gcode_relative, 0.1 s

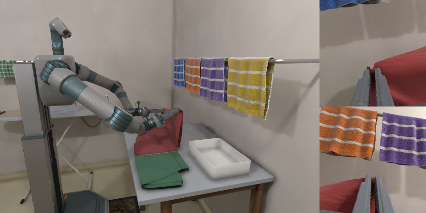R 757 -193 1065, 91 0 42, 0 -100 0, 8. L 756 187 962, 100 0 0, 0 -100 0, 10. Base. Camera 349 -1352 1392, 24 94 -24, 97 -25 0

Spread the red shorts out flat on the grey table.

T1 G91 G1 X0.3 Y0.1 Z0.1 A0.0 B0.0 C0.0 S4.4
T2 G91 G1 X0.0 Y0.0 Z0.0 A0.0 B0.0 C0.0 S5.4
